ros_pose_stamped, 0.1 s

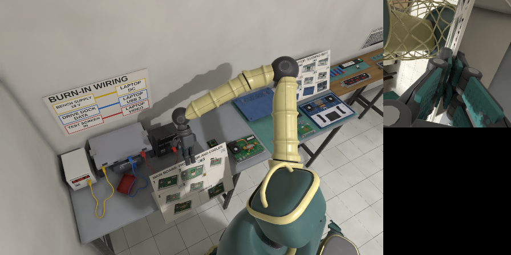R 505 -217 253, -43 31 -85, 75 -39 -53, 3. Base. Camera 175 324 1325, 32 -53 -79, -83 -55 3
pose: {position: {x: 0.5052, y: -0.2171, z: 0.2528}, orientation: {x: -0.827, y: -0.488, z: 0.112, w: 0.254}}
gripper: {position: 0.0027}
base: {forward: 0.0000, left: 0.0000, turn_left: 0.000}

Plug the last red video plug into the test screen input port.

pose: {position: {x: 0.5278, y: -0.2302, z: 0.2525}, orientation: {x: -0.827, y: -0.487, z: 0.113, w: 0.256}}
gripper: {position: 0.0000}
base: {forward: -0.0001, left: 0.0000, turn_left: 0.000}
